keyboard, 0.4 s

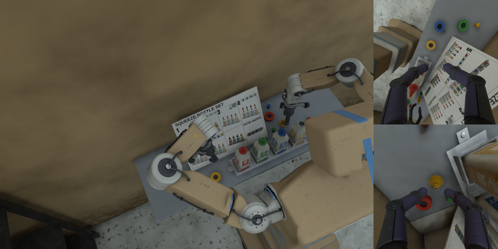R 303 1432 713, 0 100 0, -11 0 -99, 31, tips 0 -24 146, 0 24 147. L -76 1226 453, 1 100 0, -80 0 59, 28, tips 0 22 146, 0 -22 146. Base. Camera 2286, -11 89 44, 99 13 0

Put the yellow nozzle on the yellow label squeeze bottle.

R> a1 f6
